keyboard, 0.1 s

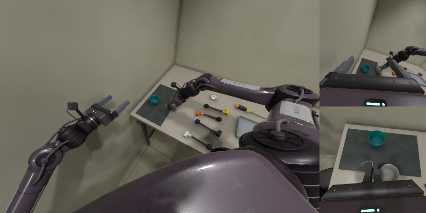R 74 568 476, -48 84 26, 35 -8 93, 5. L -195 369 322, 51 7 86, 84 -25 -48, 110. Camera 662, 0 79 61, 100 0 0

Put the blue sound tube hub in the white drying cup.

R> d14 f1 w12 e1 l2
